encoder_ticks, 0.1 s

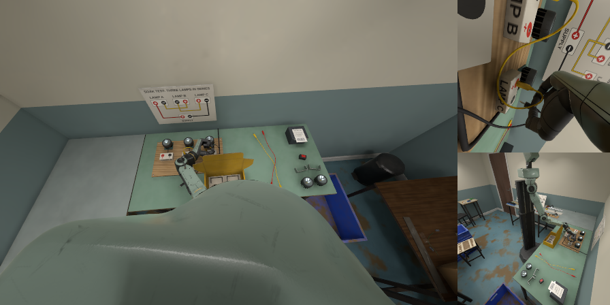R joints -53 17 57 -79 -65 24, 583 281 90, 55 -75 -36, 81 59 0, 0, tips 23 42 129, 26 65 132, 8 54 75, -14 52 67. Torso joints 787. Base. Camera 94 21 950, 48 15 -86, 31 -95 0
1443,2237,2696,1147,1311,2319,0,23,42,129,26,65,132,8,54,75,-14,52,67,787,0,0,2048

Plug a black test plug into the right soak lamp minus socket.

1442,2236,2695,1147,1311,2320,0,23,50,125,27,56,127,8,54,75,-14,52,68,787,0,0,2048
